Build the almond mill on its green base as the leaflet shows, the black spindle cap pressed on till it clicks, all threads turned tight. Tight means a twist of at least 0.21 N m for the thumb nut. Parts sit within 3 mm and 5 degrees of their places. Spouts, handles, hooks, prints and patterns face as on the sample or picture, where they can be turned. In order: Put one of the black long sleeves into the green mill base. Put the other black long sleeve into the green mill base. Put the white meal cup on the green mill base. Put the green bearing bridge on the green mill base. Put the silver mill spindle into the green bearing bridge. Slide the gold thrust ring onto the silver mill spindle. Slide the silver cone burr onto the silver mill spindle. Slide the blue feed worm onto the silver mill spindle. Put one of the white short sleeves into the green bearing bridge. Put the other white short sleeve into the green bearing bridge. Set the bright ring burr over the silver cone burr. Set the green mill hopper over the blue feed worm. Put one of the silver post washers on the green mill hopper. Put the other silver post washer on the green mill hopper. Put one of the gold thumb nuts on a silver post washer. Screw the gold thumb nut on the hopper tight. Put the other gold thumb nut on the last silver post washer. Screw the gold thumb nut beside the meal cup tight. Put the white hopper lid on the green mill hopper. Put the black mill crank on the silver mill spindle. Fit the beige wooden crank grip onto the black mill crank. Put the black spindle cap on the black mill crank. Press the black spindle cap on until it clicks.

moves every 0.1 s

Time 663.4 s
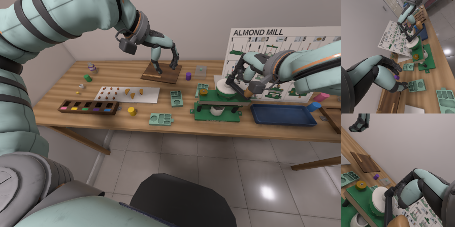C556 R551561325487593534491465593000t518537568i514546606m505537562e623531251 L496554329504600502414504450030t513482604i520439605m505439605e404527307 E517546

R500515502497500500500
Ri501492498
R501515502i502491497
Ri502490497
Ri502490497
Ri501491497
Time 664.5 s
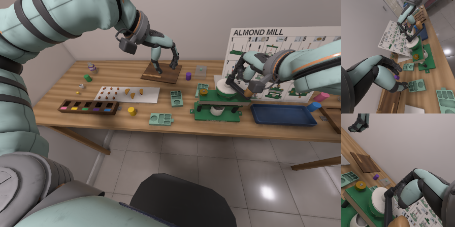C556 R551561325487593534491464593000t518537568i514545606m505537562e623532251 L496553329504600502414504450030t513482604i520439605m505439605e404527307 E517546

Ri502486495
R501500501499500500500i503486494
R501501501497500500500i503485494
R500501500
R499493497i500493496
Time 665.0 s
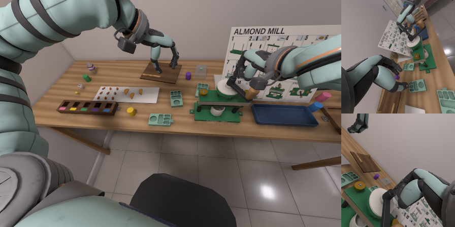C557 R550560324487594532491467594000t518536568i516532601m505537562e622530250 L496553328503600502414504450030t513482604i520439605m505439605e403527305 E517546

R499484497i501493496
R499482498i500501500
R500486499i499506503
hold
Ri499506503
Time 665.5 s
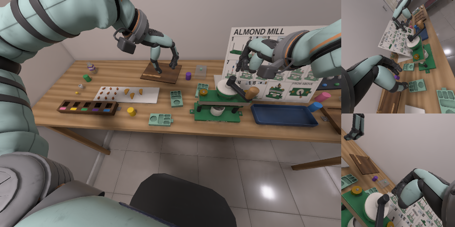C557 R550554324487594532491467594000t518537568i516535603m505537562e622526249 L496553328503600502414504450030t513482604i520439605m505439605e403527305 E517546

R500499499i499505502
Ri499504502
hold
hold
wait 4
R500500499
